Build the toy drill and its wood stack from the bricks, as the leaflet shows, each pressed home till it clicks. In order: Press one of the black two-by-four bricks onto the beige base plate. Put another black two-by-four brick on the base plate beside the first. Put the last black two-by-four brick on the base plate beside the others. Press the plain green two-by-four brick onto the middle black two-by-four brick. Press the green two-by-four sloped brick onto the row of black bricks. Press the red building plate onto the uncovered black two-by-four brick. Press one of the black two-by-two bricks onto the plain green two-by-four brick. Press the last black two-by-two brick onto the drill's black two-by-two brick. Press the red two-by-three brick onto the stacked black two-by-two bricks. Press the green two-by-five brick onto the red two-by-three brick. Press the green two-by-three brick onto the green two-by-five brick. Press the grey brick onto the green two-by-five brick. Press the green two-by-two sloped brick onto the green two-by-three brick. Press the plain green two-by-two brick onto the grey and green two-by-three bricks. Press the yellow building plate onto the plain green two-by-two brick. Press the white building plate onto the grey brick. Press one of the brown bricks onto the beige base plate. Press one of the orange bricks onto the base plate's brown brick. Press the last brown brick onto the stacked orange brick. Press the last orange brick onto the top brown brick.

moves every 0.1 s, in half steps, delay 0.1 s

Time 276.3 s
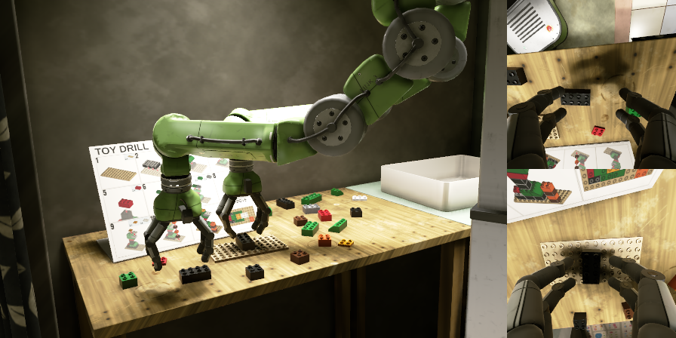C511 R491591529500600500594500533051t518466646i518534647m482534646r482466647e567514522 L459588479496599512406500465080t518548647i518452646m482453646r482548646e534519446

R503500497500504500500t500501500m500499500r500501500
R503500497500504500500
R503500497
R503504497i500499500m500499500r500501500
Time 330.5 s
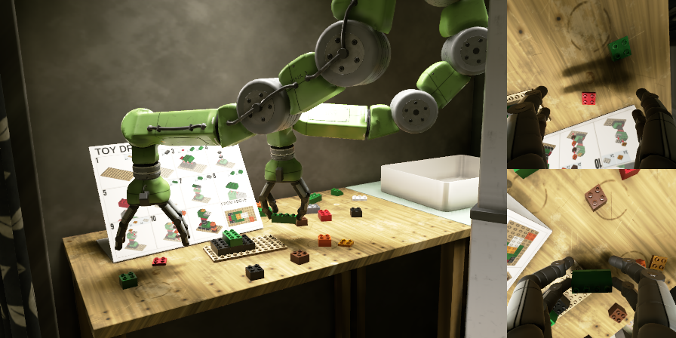C511 R517586542505599513593500464051t519467647i518533647m482537647r482463647e592521522 L440587503499600507400500492126t518574647i518427646m482426646r482574646e508511463

R442492467498570501500r500518497
R442494467498570501500m500482497
R446498469498564501500m500481496r500519496
R453502471500558503500r500520496
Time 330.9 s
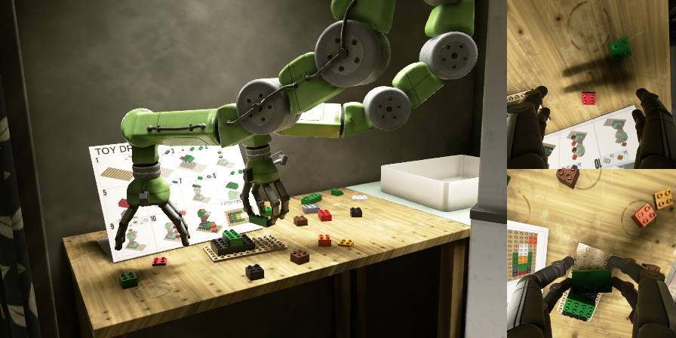C511 R505584536510599509568500427051t519467647i518533647m482537647r482463647e576519522 L440587503499600507400500492126t518574647i518427646m482426646r482574646e508511463

R464514478501546502500m500480496
R475526485500532500500r500521496
R488526492498518501500m500479496r500522496
R499518498m500478495
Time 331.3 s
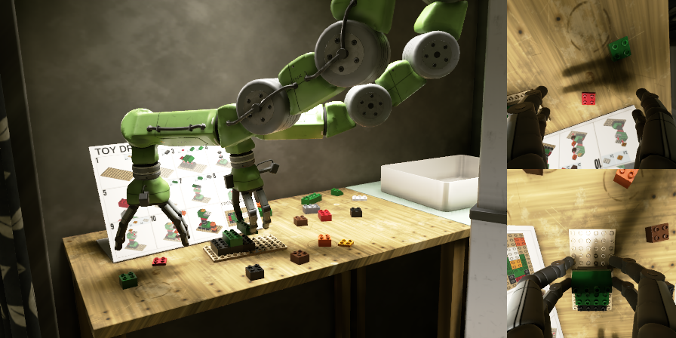C511 R496589531513599505537500407051t519467647i518533647m482537647r482463647e566517522 L440587503499600507400500492126t518574647i518427646m482426646r482574646e508511462

R503510500r500523495
Rm500477495
Rm500476495r500524495
Rr500525495
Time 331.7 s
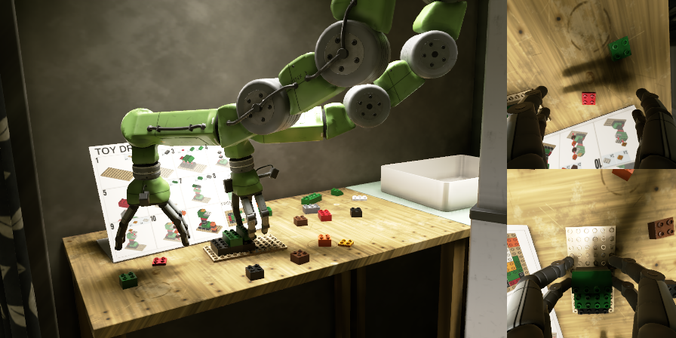C511 R496591530512599505536500407051t519467647i518533647m482537647r482463647e565517522 L440587503499600507400500492126t518574647i518427646m482426646r482574646e508511462

Rm500475495
Rm500475494r500526494
Rm500474494
Rm500473494r500527494
R504498502
Rm500472493r500528493
R504498502r500529493
Rm500471493
